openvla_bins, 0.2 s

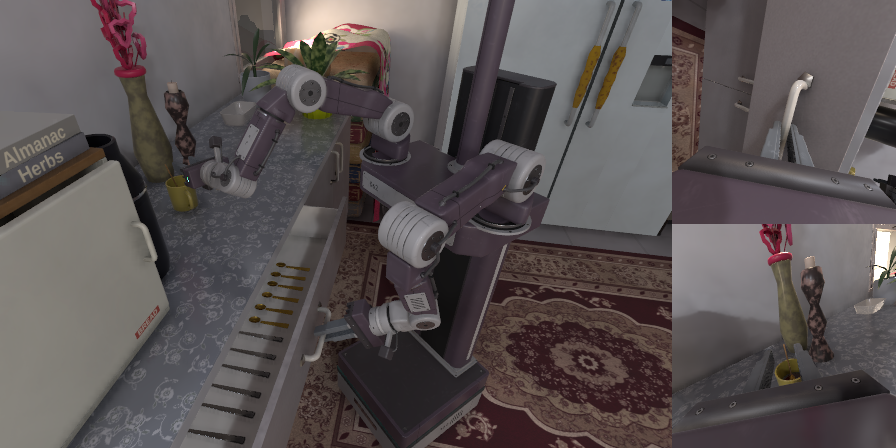R -414 -165 1027, -72 -26 64, 68 -42 60, 35. L -34 269 917, -85 31 42, -49 -77 -42, 13. Camera 819, 1 -82 -57

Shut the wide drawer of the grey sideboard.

128 128 128 128 128 128 83 95 124 133 128 128 128 0
